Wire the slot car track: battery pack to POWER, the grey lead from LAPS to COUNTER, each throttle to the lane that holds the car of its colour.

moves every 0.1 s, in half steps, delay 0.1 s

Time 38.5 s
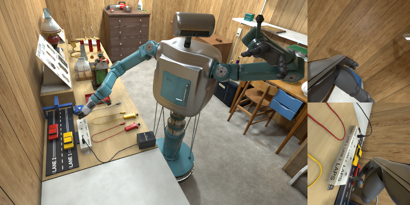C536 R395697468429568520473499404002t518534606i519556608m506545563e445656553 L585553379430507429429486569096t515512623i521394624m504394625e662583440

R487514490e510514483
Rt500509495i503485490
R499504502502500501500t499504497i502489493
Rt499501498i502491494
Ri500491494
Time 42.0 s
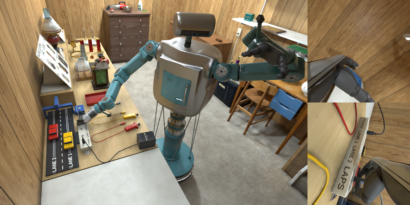C536 R393706466418554519472491404002t516534606i519556608m506545563e452664550 L586553379430507429429486569096t515512623i521394624m504394625e662583440

Rt503511493i503485490
R499520502
hold
R499520502501500498500
R500518500
R502510501
R502502501500500500500t502508495i502488492
R502502501t501503499i501495498
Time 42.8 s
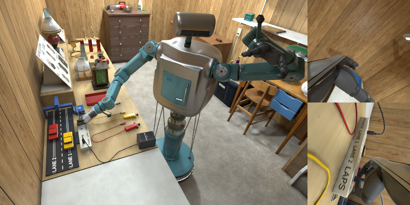C536 R393706466418554519472491404001t516534606i519556608m506545563e452664550 L586553379430507429429486569096t515512623i521394624m504394625e662583440

Rt500499500i500501500
Rt500498500
Rt500497500i500502500
R500502500t500497500i500502499
hold
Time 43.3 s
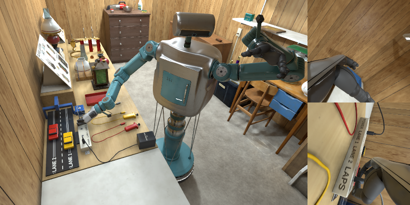C536 R394706466418554519472491404005t516532606i519559609m506545563e452664550 L585553379430507429429486569096t515512623i521394624m504394625e662583440

hold
Rt500501500i499503500m500499502
Rt501502500m500499506
Rm500498507
Rm500499507
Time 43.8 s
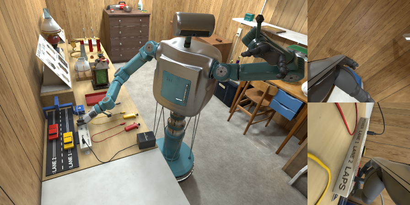C536 R394706466418554519472491404006t517532606i518562608m506544567e452664550 L585553379430507429429486569096t515512623i521394624m504394625e662583440

Rm500500506
hold
R512498500
R530492501501500498500
R544488504503496490500t500495501i499504500m500500501
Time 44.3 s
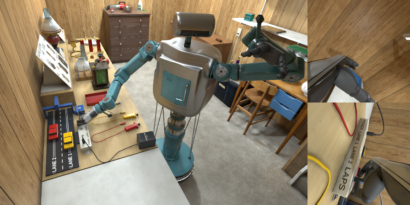C536 R397706466418555519472491404006t517532606i518562608m506544573e452665551 L585553379430507429429486569096t515512623i521394624m504394625e662583440

R550486512506488478500
R552486527509482468500
R553488541512478458500t501499500e462446559
R550490554513476452500e458430566
R546492560512476450500
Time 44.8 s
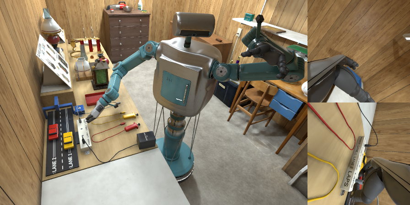C536 R411703474435575512487505401012t517527607i517566608m507544574e445654564 L585553379430507429429486569096t515512623i521394624m504394625e662583440

R541494566512476450500
R537494569512476450500
R532496569512476450500
R530498570512476450500
R527498570512476450500
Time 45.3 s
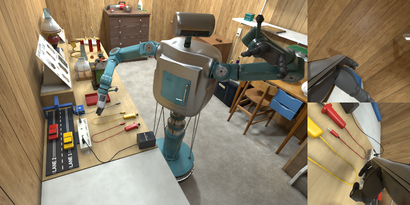C536 R422703492470595512514516402012t518528607i517566608m507544574e440634578 L585553379430507429429486569096t515512623i521394624m504394625e662583440

R526500572514476451500
R527502570512476450500
R527504570512478450500
R525504569512478450500
R528508569512476450500
